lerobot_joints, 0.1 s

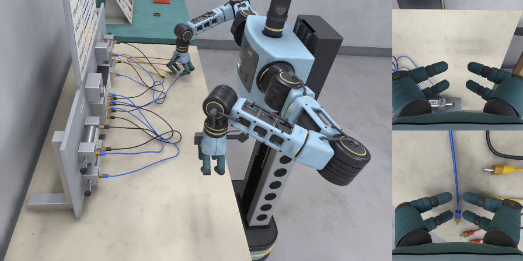R joints 100 107 -123 129 72 -74 59, 291 -408 13, 0 0 -100, 83 -56 0, 16, tips 19 -16 110, 19 16 109, -19 16 109, -19 -16 109. L joints 94 105 -81 136 99 -100 -58, 295 373 191, 0 0 -100, 1 100 0, 28, tips 19 22 109, 19 -22 109, -19 -22 109, -19 22 109. Torso joints 685. Base. Camera 475 963 842, -17 -74 -65, -99 13 11
{"right_j1.pos": 100.0, "right_j2.pos": 107.0, "right_j3.pos": -123.2, "right_j4.pos": 128.7, "right_j5.pos": 72.3, "right_j6.pos": -73.6, "right_j7.pos": 59.3, "right_grip.pos": 14, "right_thumb_x.pos": 18.6, "right_thumb_y.pos": -15.8, "right_thumb_z.pos": 109.5, "right_index_x.pos": 18.6, "right_index_y.pos": 16.0, "right_index_z.pos": 109.3, "right_middle_x.pos": -18.6, "right_middle_y.pos": 16.3, "right_middle_z.pos": 109.2, "right_ring_x.pos": -18.6, "right_ring_y.pos": -15.9, "right_ring_z.pos": 109.0, "left_j1.pos": 94.3, "left_j2.pos": 104.8, "left_j3.pos": -80.6, "left_j4.pos": 136.4, "left_j5.pos": 99.1, "left_j6.pos": -100.2, "left_j7.pos": -58.4, "left_grip.pos": 25, "left_thumb_x.pos": 18.6, "left_thumb_y.pos": 22.2, "left_thumb_z.pos": 108.7, "left_index_x.pos": 18.6, "left_index_y.pos": -22.2, "left_index_z.pos": 109.2, "left_middle_x.pos": -18.6, "left_middle_y.pos": -22.1, "left_middle_z.pos": 109.0, "left_ring_x.pos": -18.6, "left_ring_y.pos": 22.4, "left_ring_z.pos": 109.3, "t1.pos": 684.6, "forward.pos": 0.0, "left.pos": 0.0, "turn_left.pos": 0.0}

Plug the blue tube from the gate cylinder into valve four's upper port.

{"right_j1.pos": 99.2, "right_j2.pos": 106.7, "right_j3.pos": -124.8, "right_j4.pos": 127.3, "right_j5.pos": 71.3, "right_j6.pos": -71.3, "right_j7.pos": 58.6, "right_grip.pos": 7, "right_thumb_x.pos": 18.6, "right_thumb_y.pos": -12.8, "right_thumb_z.pos": 109.5, "right_index_x.pos": 18.6, "right_index_y.pos": 13.0, "right_index_z.pos": 109.3, "right_middle_x.pos": -18.6, "right_middle_y.pos": 13.3, "right_middle_z.pos": 109.2, "right_ring_x.pos": -18.6, "right_ring_y.pos": -12.9, "right_ring_z.pos": 109.0, "left_j1.pos": 94.3, "left_j2.pos": 104.8, "left_j3.pos": -80.5, "left_j4.pos": 136.4, "left_j5.pos": 99.1, "left_j6.pos": -100.3, "left_j7.pos": -58.4, "left_grip.pos": 25, "left_thumb_x.pos": 18.6, "left_thumb_y.pos": 21.9, "left_thumb_z.pos": 109.0, "left_index_x.pos": 18.6, "left_index_y.pos": -22.5, "left_index_z.pos": 108.9, "left_middle_x.pos": -18.6, "left_middle_y.pos": -22.0, "left_middle_z.pos": 109.0, "left_ring_x.pos": -18.6, "left_ring_y.pos": 22.3, "left_ring_z.pos": 109.3, "t1.pos": 684.4, "forward.pos": 0.0, "left.pos": 0.0, "turn_left.pos": 0.0}
